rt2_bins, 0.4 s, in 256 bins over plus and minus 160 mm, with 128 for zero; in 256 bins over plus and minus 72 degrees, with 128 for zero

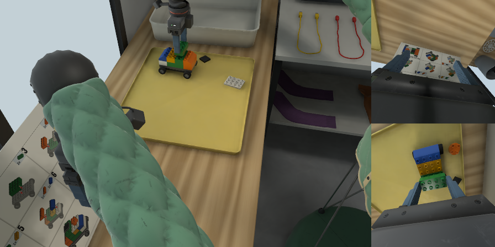R 775 -364 117, 0 0 -100, -12 -99 0, 62. L 774 321 288, 0 0 -100, 0 100 0, 110. Camera 539 631 780, 15 -67 -73, -98 -20 -3

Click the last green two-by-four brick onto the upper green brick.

0 128 129 128 128 128 128 138 128 128 128 128 128 128 0
